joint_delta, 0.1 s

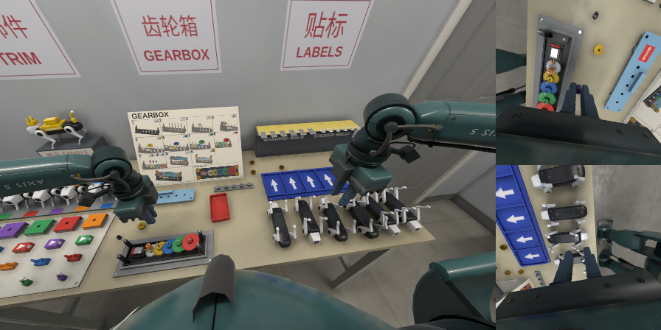R joints 124 70 -120 131 -80 85 -37, 331 -272 203, 0 0 -100, -100 -8 0, 21. L joints 98 54 -113 115 -93 73 -27, 405 231 98, 1 0 -100, 100 4 1, 10. Torso joints 399. Base. Head -8 42. Camera 112 -12 534, 74 -10 -67, -14 -99 0

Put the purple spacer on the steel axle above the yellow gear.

R499500499500499499500500 L505528499604476515523490 B500500500 E500499
